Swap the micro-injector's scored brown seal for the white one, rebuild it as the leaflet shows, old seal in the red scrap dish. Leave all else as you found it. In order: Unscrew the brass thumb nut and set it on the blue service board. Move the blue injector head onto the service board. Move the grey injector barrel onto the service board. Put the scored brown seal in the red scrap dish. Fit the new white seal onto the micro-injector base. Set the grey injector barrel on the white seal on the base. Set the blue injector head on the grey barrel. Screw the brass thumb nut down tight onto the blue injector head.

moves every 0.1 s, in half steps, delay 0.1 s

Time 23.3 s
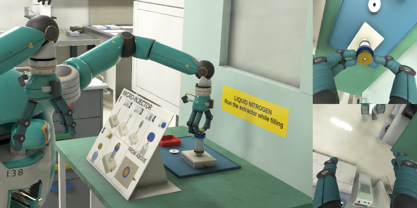C515 R440594518500600500559500581126t500425646i512574647m488574647e391564471 L545645687500600500580500560035t500527629i512474631m488475631e473567699

L498500502500614500500
L500500502500614500500
L500500502500616500500
L500500500500616500500e502506502
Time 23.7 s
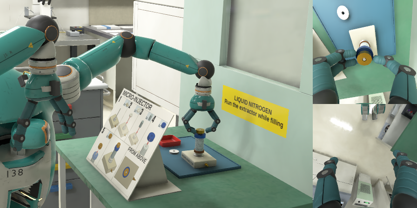C515 R440594518500600500559500581126t500425646i512574647m488574647e391564471 L544645688500600500598500480035t500527629i512474631m488475631e473567699

L500500500500616500500
L500500498498616500500
L500502500500616502500
L502500500500616500500
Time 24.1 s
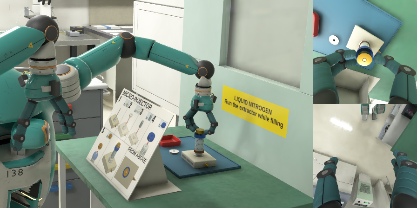C515 R440594518500600500559500581126t500425646i512574647m488574647e391564471 L544645687500600500558500418035t500527629i512474631m488475631e473567700

L502500500500614500500
L500500500500614500500
L500500500500616502500
L500500500500616502500
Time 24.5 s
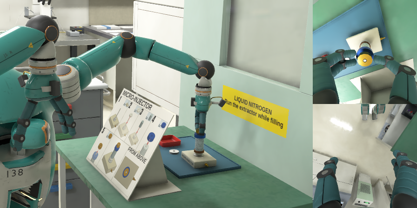C515 R440594518500600500559501581126t500425646i512574647m488574647e391564471 L545645687500600500466500406035t500527629i512474631m488475631e473567699

L500500500498616500500e499506504
L500500500498616500500
L500498500500614500500
L500502500500610500500t500496500i500505500m500504500
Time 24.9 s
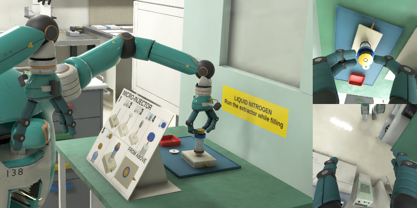C515 R440594518500600500559501581126t500425646i512574647m488574647e390564471 L545645687500600500407500463035t500527629i512474631m488475631e473568700

L500500498500592500500t500495500m500505500
L500500500500566500500i500506500m500505500
L500500500500536500500t500502500i500506500m500505500
Li500506500m500505500
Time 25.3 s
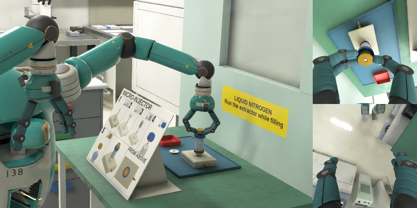C515 R440594518500600500559500581126t500425646i512574647m488574647e390564471 L544645687500600500400500503027t500524630i512480631m488480631e473567700

L502500500500502500500i500506500m500505500
Li500506500m500505500
Li500506500m500501500
Lt500496499i500502499m500502499
Lt500492498i500503497m500504498
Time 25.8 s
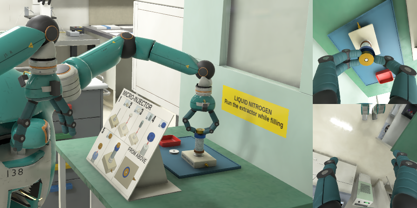C515 R440594518500600500559501581126t500425646i512574647m488574647e390564471 L545645687501600500400501504025t500527630i512486632m488483631e473567700

L498500502500488502500t500490497i500505496m500506497
L498500502500466500500t500492497
L500500500500436500500t500492497i500507497m500507497
L500498500500410500500
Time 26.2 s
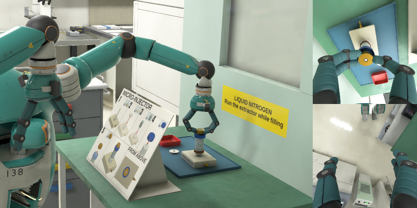C515 R440594518500600500559501581126t500425646i512574647m488574647e390564471 L545645687500600500405500470022t500523629i512485631m488484631e473567700

L500498500500394500500
L500500500500390498500t500492497i500508497m500508497
L500500500502388498500t500491496e500506502
L500498500502388500500
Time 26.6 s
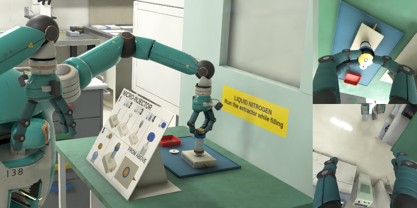C515 R440594518500600500559500581126t500425646i512574647m488574647e391564471 L545645688500600500447500415021t500523630i512486631m488484631e473567700

L500500498500388500500
L500500498500388498500i500508496m500508496
L500500498500388498500
L503500496500388500500
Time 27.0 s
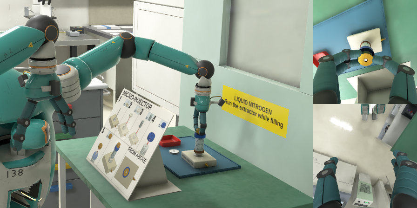C515 R440594518500600500559500581126t500425646i512574647m488574647e391564471 L544645688500600500537500407021t500523629i512486631m488484631e473567700

L503500496500388500500
L503498496500388500500
L503498496500388498500
L505500497500388498500
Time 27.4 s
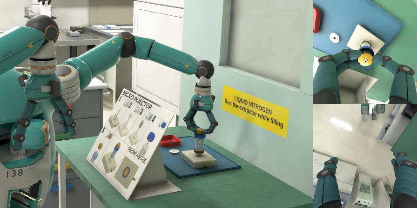C515 R440594518500600500559501581126t500425646i512574647m488574647e391564471 L544645688500600500593500464021t500523629i512485631m488484631e473567700

L505500497500388500500e502506500
L504498499500388500500
L506498499500390500500
L504500499500388498500
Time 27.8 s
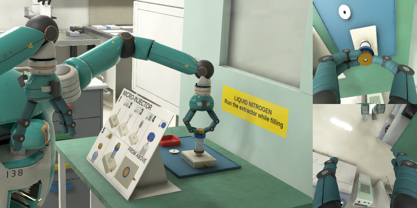C515 R440594518500600500559500581126t500425646i512574647m488574647e391564471 L544644687500600500590500544021t500522629i512485631m488483631e473567700

L504500499502388498500
L506500499502388500500
L506500501500388500500
L506498501500388498500
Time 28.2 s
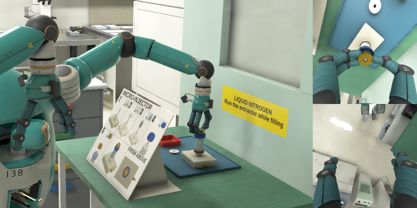C515 R440594518500600500559500581126t500425646i512574647m488574647e391564471 L544644687500600500538500593021t500522629i512485631m488484631e473567699

L504498501500388498500
L504500501500386500500
L504500501500388500500
L504498503500388500500e502506502
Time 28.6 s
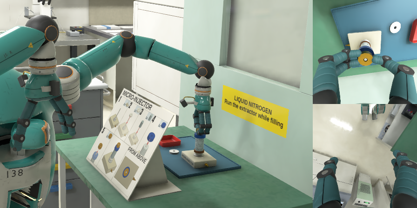C515 R440594518500600500559500581126t500425646i512574647m488574647e391564471 L544644687500600500448500585021t500523629i512485631m488484631e473566699

L504498503500400500500
L504500503500422500500
L502500502502450500500
L502500502502478500500
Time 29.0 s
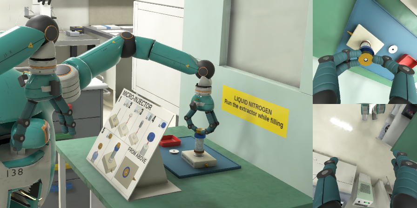C515 R440594518500600500559500581126t500425646i512574647m488574647e390564471 L545644687500600500414500552021t500523630i512485631m488484631e473567699

hold
hold
Lt500493497i500506497m500506497
L502500502500504500500t500498499i500502499m500502499
L502500502500516500500t500501500i500499500m500499500
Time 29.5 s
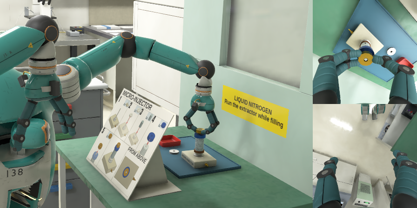C515 R440594518500600500559500581126t500425646i512574647m488574647e390564471 L545644687500600500414500550022t500523630i512485631m488484631e473567699

L500500502500532500500t500502500i500498500m500498500
L500500502500560500500t500503500i500497500m500497500
L500500500500586500500t500504500i500496500m500496500
L500500500500602500500t500506500i500490499m500491500
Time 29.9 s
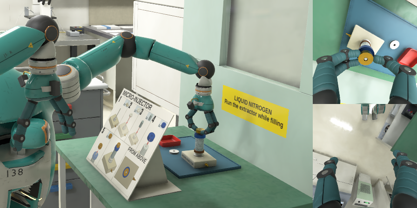C515 R440594518500600500559501581126t500425646i512574647m488574647e390564471 L545644687500600500449500586030t500527630i512481632m488480631e473567699

L500500500500610502500t500504500m500493500
L498500500500614502500t500499499i500494499
L498500500500614500500t500497500
L500500500498614500500
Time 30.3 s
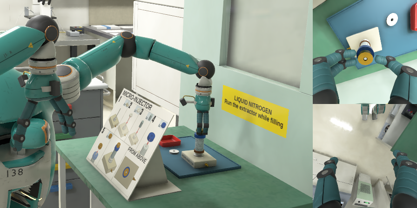C515 R440594518500600500559501581126t500425646i512574647m488574647e390564471 L544644687500600500520500598037t500529629i512474631m488474631e473566699

L500500500500614502500t500498500
L500500500500614500500e502508502
L500500500500614500500
L500500500498616500500
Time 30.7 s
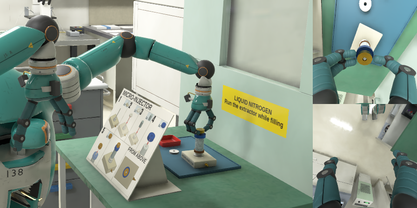C515 R440594518499600500559501581126t500425646i512574647m488574647e391564471 L545644687500600500586500550035t500527629i512474631m488474631e473567700

L498500502500614500500
L500500500500614500500
L500500500500614500500
L502500500500614502500
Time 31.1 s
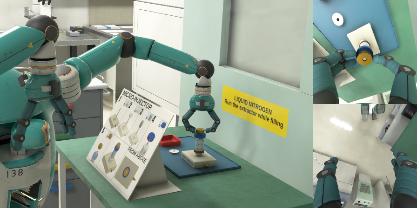C515 R440594518500600500559501581126t500425646i512574647m488574647e391564471 L544644687500600500591500459035t500527629i512474631m488474631e473567700

L500500500500614502500
L500500500500614500500
L500500500498614500500
L500500500500614500500e499508504
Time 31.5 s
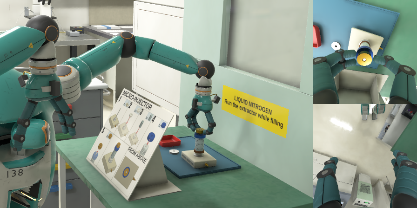C515 R440594518500600500559500581126t500425646i512574647m488574647e391564471 L544644687500600500529500404035t500527629i512474631m488474631e473567699

L500500500500614500500
L502500500498614500500
L500502502500614502500
L500500498500614500500
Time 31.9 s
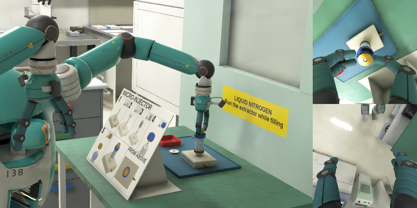C515 R440594518500600500559501581126t500425646i512574647m488574647e391564471 L545644687500600500457500410035t500527629i512474631m488474631e473568700

L500500500500614500500
L500498500500614500500
L502500500500610500500t500496500i500504500m500505499
L500500500500592502500i500505500
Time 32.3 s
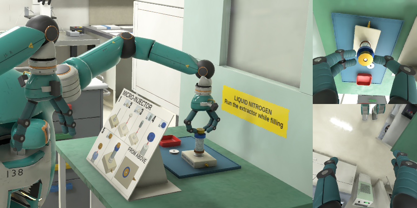C515 R440594518500600500559501581126t500425646i512574647m488574647e391564471 L545644687500600500404501471034t500526629i512474630m488475631e473567700

L500500500500566502500t500496500m500505499
L500500500500536500500t500502500i500505500m500505500
L502500500i500505500m500505500
Li500505500
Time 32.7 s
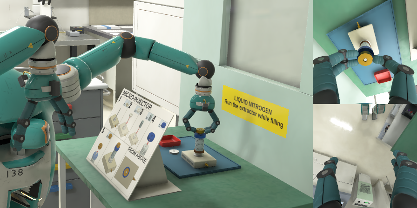C515 R440594518500600500559500581126t500425646i512574647m488574647e391564471 L545644687500600500400500502028t500526630i512480630m488481630e473567700

Li500505500m500505500
L500500500498496500500i500505500m500505500
L498500500500476500500i500505500m500500501
L498500502500448500500i500505500m500499500
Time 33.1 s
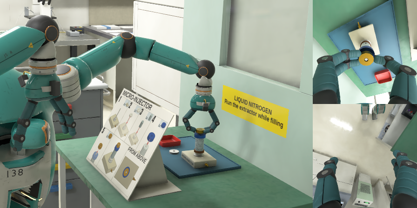C515 R440594518500600500559501581126t500425646i512574647m488574647e391564471 L545644687500600500400500495025t500527630i512485631m488484631e473567699

L498500502500418500500t500494499i500501499m500503499
L498500502500392500500t500491497i500503497m500506497
L498500502500382500500t500489496i500504496m500509496e497506504
L498500502500380500500t500492497i500506497
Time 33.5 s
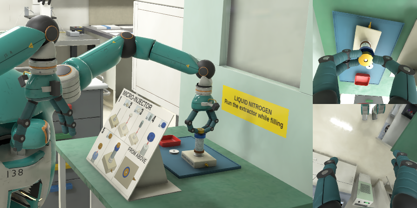C515 R441594518500600500559501581126t500425646i512574647m488574647e391564471 L545644687500600500428500430022t500523629i512486630m488482631e473567700

L498500502500380500500t500492497i500507497m500510496
L498500500502382500500
L498500500502382500500
L498500498500380498500t500492497
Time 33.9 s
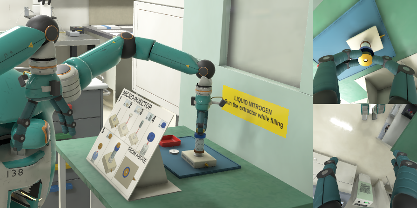C515 R440594518500600500559501581126t500425646i512574647m488574647e391564471 L545644688500600500508500400021t500523629i512486630m488483631e473567699

L498500498500380498500
L499500496500382500500
L501500496500380500500
L501500496500380498500
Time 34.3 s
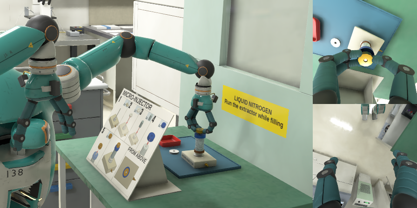C515 R440594518500600500559501581126t500425646i512574647m488574647e391564471 L544644688500600500583500444021t500523629i512486630m488483631e473567699

L503500496500382498500e500504502
L503500494500382500500
L505500495500380500500
L505500497500380500500
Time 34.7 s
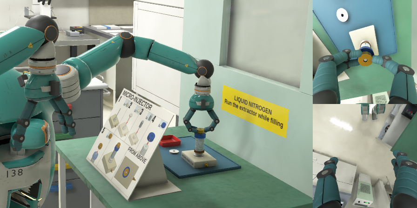C515 R440594518500600500559500581126t500425646i512574647m488574647e391564471 L544644688500600500592500539021t500522629i512486631m488482631e473567700

L505500497502380500500
L507500497502382500500
L507500497500380498500
L506500499500380498500
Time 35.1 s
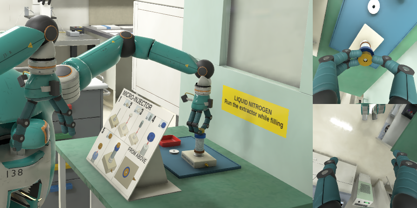C515 R440594518500600500559500581126t500425646i512574647m488574647e391564471 L544644687500600500539500592021t500522629i512486631m488483631e473566699

L506500499500380498500e504506501
L506500501502380500500
L506500501500382500500
L506500503500386500500
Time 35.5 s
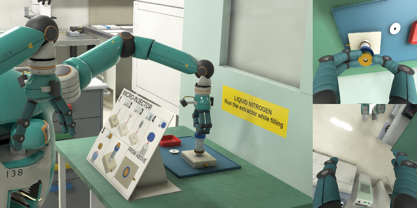C515 R440594518500600500559500581126t500425646i512574647m488574647e391564471 L544644687500600500454500589021t500523629i512486631m488483631e473567699

L506500503500404500500
L504500503502430500500
L504500503500462498500
hold
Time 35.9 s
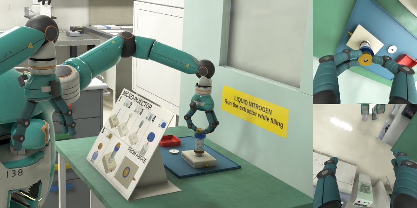C515 R440594518500600500559500581126t500425646i512574647m488574647e391564471 L544644687500600500415500553021t500523630i512487631m488483631e473566699

hold
Lt500494497i500504498m500507497
L501500504500504500500t500498499i500502499m500503499
L501500504500516500500t500501500i500499500m500499500
L501500504500534500500t500502500i500498500m500498500
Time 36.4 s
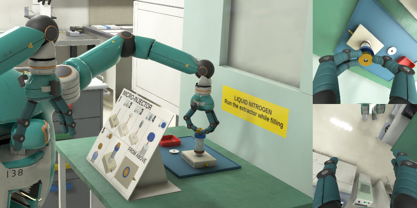C515 R440594518500600500559500581126t500425646i512574647m488574647e391564471 L544644687500600500417501556023t500524630i512486631m488482631e473566699

L501500504500560500500t500503500i500496500m500497500
L502500502500586502500t500504501i500496500m500496500
L500500500500604502500t500506499i500489499m500493499
L498502500500610500500t500503500i500489499
